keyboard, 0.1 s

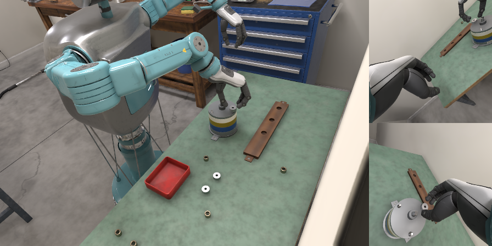R 81 486 631, -1 100 0, 99 1 -11, 25, tips 15 27 124, 24 67 125, 7 67 125. L 128 437 951, 0 100 0, -79 0 61, 27, tips 15 -26 125, 23 -68 126, 6 -68 126. Base. Camera 606, -9 65 75, 99 14 0

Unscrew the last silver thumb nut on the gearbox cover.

R> e12 x1
